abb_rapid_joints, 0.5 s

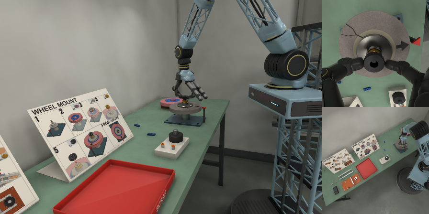R joints -8 29 -46 125 34 39 159, 502 -255 151, 0 0 -100, -76 65 0, 41, tips 0 -35 159, 30 125 157, 0 30 160, -30 125 157. Torso joints 555. Camera 636 943 439, 2 -96 -27, -100 0 -6
MoveAbsJ [-8.4,29.1,-45.7,125.4,33.8,38.7,159.5], vmax, fine, tool0;
g_MoveTo 41.3;
Set_thumb [0.0,-34.6,158.8];
Set_index [30.3,124.5,157.2];
Set_middle [0.0,30.0,160.3];
Set_ring [-30.3,124.6,156.7];
Set_torso [555.0];

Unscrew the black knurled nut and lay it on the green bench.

MoveAbsJ [-2.2,26.7,-37.9,125.4,27.4,36.7,137.8], vmax, fine, tool0;
g_MoveTo 21.3;
Set_thumb [0.0,-19.6,156.0];
Set_index [30.3,114.6,165.5];
Set_middle [0.0,7.8,149.1];
Set_ring [-30.3,115.1,164.8];
Set_torso [556.2];
